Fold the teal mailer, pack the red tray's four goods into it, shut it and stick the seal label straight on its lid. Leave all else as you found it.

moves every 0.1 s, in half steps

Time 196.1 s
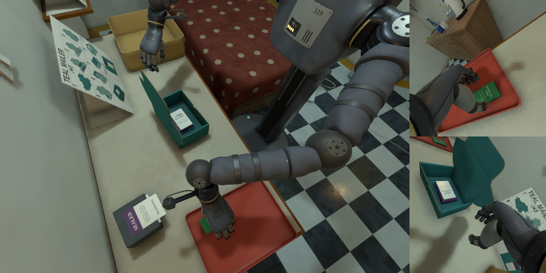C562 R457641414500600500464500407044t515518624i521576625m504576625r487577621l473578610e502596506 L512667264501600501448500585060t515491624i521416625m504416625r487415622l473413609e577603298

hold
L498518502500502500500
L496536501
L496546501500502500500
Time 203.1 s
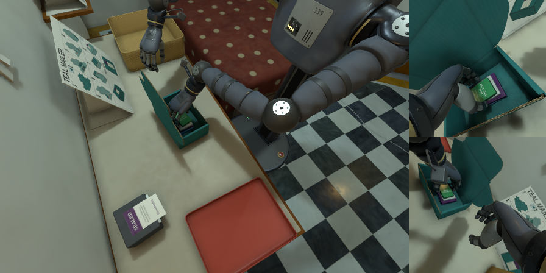C562 R457640413503600498462500408044t515518624i521576625m504576625r487577621l473578610e502596506 L479667368500600500583500556057t515489624i521417626m504417625r487417622l473414609e556606325

R493482495488524484500 L515420478505500505500i500501500m500501500
R491478493484530480500 L529408459513500508500i500500499r500502500l500502500e532460423
R487474490481534477500 L545412433521500513500t500495500i500502500m500502500e559466399
R486474486479536475500 L557426416524500515500t500497500i500503500m500504500r500503500l500503500e588482388
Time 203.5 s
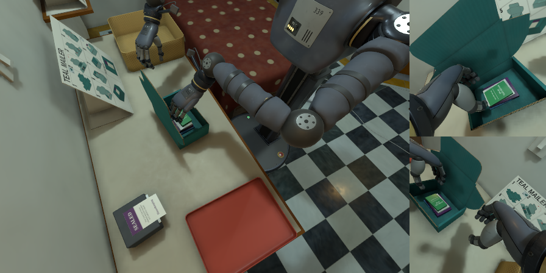C562 R455636411516597484442496419044t515518624i521576625m504576625r487577621l473578610e503596506 L486649358493599511583500556053t515487624i521419625m504418626r487419622l473417609e563599310

R482474484479534473500 L564438405526500515500t500496500m500502500r500502500e613488387
R478474481477534473500t500501500 L566444403528500518500i500503500m500503500r500503500l500503500e627490399
R473476476475532473500i500499500m500499500 L564446403530500518500t500497500m500501500e640488411
R467478472477528475500i500501500m500501500r500499500l500499500 L558446404530500518500t500492499i500504499m500503499r500503500l500503500e640484429
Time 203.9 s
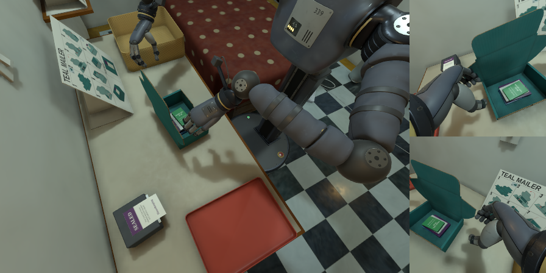C562 R450630406529588463423498436043t515518624i521576625m504576625r487577621l473578610e502597505 L499636339480593531583500556047t515483624i521422625m504421626r487422622l473420609e589597289

R462480465479522477500t500504500i500498500m500499500 L528450405532500520500t500499500i500501500m500501500e621482451
R460484463480516479500t500501500m500498500 L495456409535500523500t500495500i500504500m500503500r500503500l500502500
R460492465482508486500t500505500i500497500m500499500r500499500 L465468427532500520500t500501500i500500501m500500501
R465496471487502490500t499499500i500499500m500499500 L448482449524500517500t500494500i500503500m500502500l500501500
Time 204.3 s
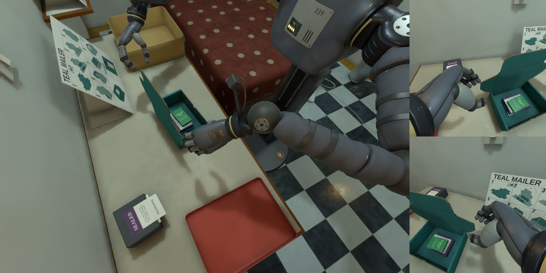C562 R442627398536578448417501444038t516522624i521574625m504575625r488575621l473578610e498601497 L497627323467580551583499556041t515479624i521425626m504423626r487425622l473422609e608594281

R472496478491500495500 L449490470517500512500t500501500i500501500m500502500l500501500
R482498484492502497500i500501500 L462496481511500507500
R493498491 L481498492
R498498498 Lt500502500
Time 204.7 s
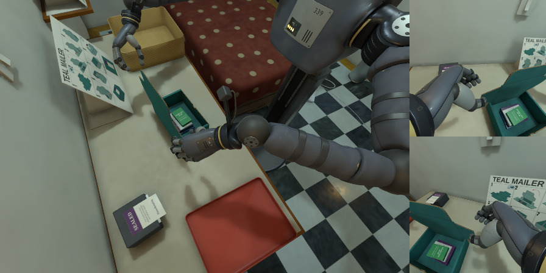C562 R439626395537574445417500444040t515520624i521575625m504575625r488575621l473577610e496603492 L490626319463574556583499555039t515480624i521426625m504425625r487425622l473423609e605596282

R500498500500500500500
hold
R502504498t500503500i500496500m500497500r500497500l500497500 L500502502t500497500i500503500m500504500r500503500l500503500
R509518489t501505500i500498500m500499500l500496500 L492516513t500495500m500502500
